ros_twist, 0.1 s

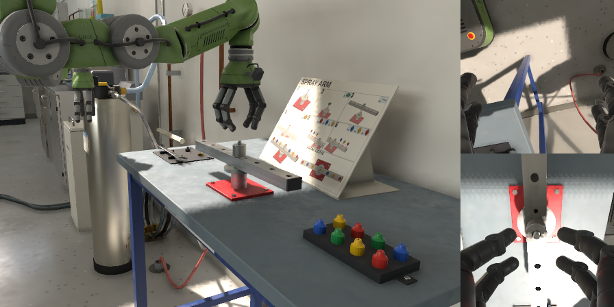R 541 -84 169, -1 -1 -100, -100 -1 1, 44, tips 18 -30 147, 18 30 147, -18 29 147, -18 -30 147. L 288 537 126, 0 0 -100, 27 96 0, 126, tips 18 74 147, 18 -74 146, -18 -73 147, -18 74 146. Base. Camera 44 -926 328, 48 85 -23, 87 -49 1

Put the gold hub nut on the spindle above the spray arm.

right_twist: {linear: {x: 0.006, y: 0.000, z: -0.003}, angular: {x: 0.00, y: 0.00, z: 0.00}}
right_gripper: {position: 0.043}
right_thumb: {thumb_x: 0.000, thumb_y: 0.000, thumb_z: 0.000}
right_index: {index_x: 0.000, index_y: 0.000, index_z: 0.000}
right_middle: {middle_x: 0.000, middle_y: 0.000, middle_z: 0.000}
right_ring: {ring_x: 0.000, ring_y: 0.000, ring_z: 0.000}
left_twist: {linear: {x: 0.007, y: 0.001, z: -0.003}, angular: {x: 0.00, y: 0.00, z: 0.00}}
left_gripper: {position: 0.126}
left_thumb: {thumb_x: 0.000, thumb_y: 0.000, thumb_z: 0.000}
left_index: {index_x: 0.000, index_y: 0.000, index_z: 0.000}
left_middle: {middle_x: 0.000, middle_y: 0.000, middle_z: 0.000}
left_ring: {ring_x: 0.000, ring_y: 0.000, ring_z: 0.000}
cmd_vel: {linear: {x: -0.021, y: 0.000}, angular: {z: 0.00}}
